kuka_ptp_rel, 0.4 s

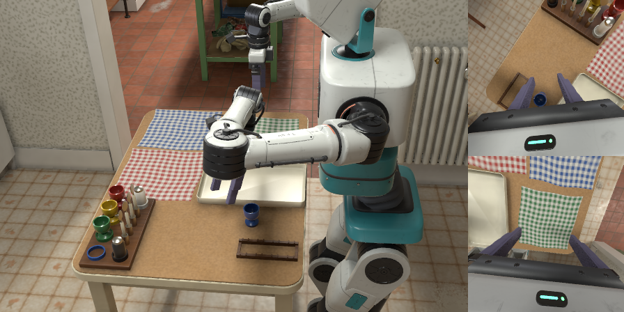R joints 91 74 -78 130 99 -100 57, 331 -298 169, 0 0 -100, 0 -100 0, 128. L joints 100 31 -101 127 -100 96 -41, 381 148 121, 25 24 -94, 69 -72 0, 60. Torso joints 364. Base. Camera 157 1235 1017, 14 -80 -58, -99 -14 -5

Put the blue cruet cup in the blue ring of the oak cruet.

R: PTP_REL {A1 0.07, A2 -0.10, A3 0.04, A4 -0.03, A5 0.07, A6 -0.09, A7 0.08}
L: PTP_REL {A1 -3.13, A2 -7.68, A3 -1.58, A4 4.60, A5 1.93, A6 1.91, A7 22.98}
L: GRIP(65.0)
